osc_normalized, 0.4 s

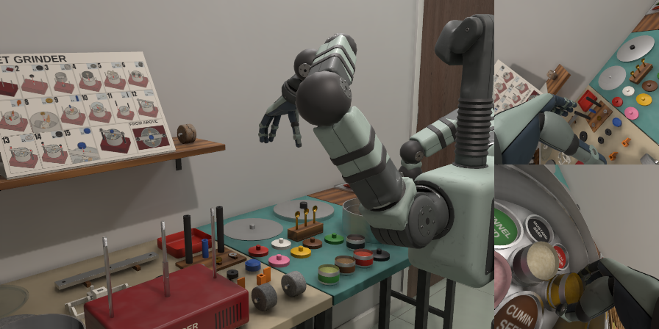R 457 -325 43, 2 -26 -96, 98 -18 7, 32, tips 12 9 105, 12 70 105, 5 38 53, -8 36 47. L 401 210 370, 0 0 -100, -100 0 0, 81, tips 13 10 103, 18 -89 104, 3 -89 105, -11 -90 102. Base. Camera -404 984 573, 75 -62 -23, -64 -77 -2

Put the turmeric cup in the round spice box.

[0.001, 0.000, -0.040, 0.000, 0.000, 0.000, 0.60, 0.000, 0.000, 0.000, 0.000, 0.000, 0.000, 0.000, 0.000, 0.000, 0.000, 0.006, -0.002, 0.000, 0.000, 0.000, 0.000, 0.000, 0.000, -1.00, 0.000, 0.000, 0.000, 0.000, 0.000, 0.000, 0.000, 0.000, 0.000, 0.000, 0.000, 0.000, 0.000, 0.000, 0.000]
